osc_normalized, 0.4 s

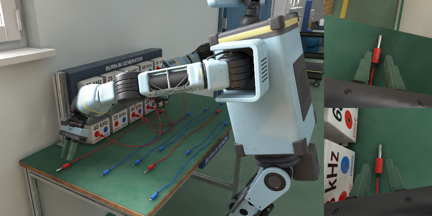R 595 -224 45, 13 -49 -86, -97 -26 0, 28. L 611 463 44, 0 51 -86, 100 -1 -1, 23. Base. Camera -240 1129 624, 49 -80 -35, -85 -52 0

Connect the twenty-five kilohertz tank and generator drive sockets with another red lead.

[0.006, -0.011, -0.144, 0.001, 0.001, -0.039, 0.49, -0.006, 0.045, -0.150, -0.001, 0.000, -0.021, 0.58, 0.000, 0.000, 0.000]
